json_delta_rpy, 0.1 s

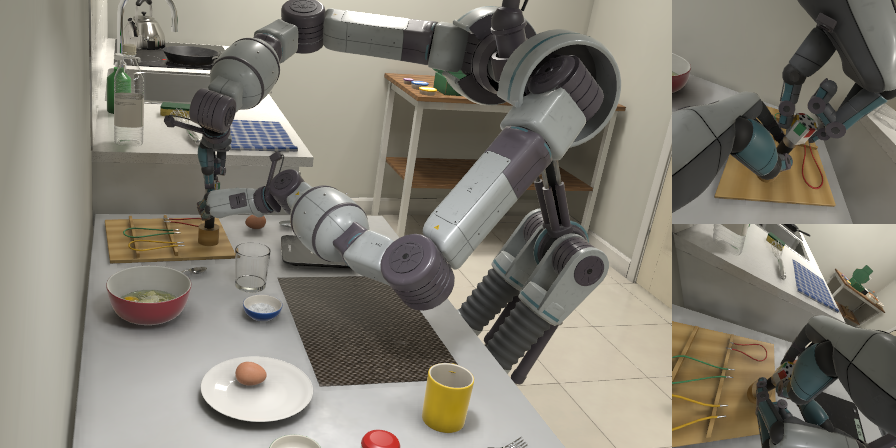R 731 -185 158, 0 1 -100, -28 -96 -1, 13, tips 16 35 153, 23 80 155, 9 56 79. L 731 -179 94, 28 -77 -57, -94 -34 0, 6, tips 19 -39 152, 24 -74 155, 9 -56 78. Base. Camera 853 1610 808, -23 -90 -37, -97 20 11

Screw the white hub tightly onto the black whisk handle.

{"right": {"position": {"x": 0.4, "y": 0.0, "z": 0.0}, "grip": 0.00}, "left": {"grip": 0.00}}
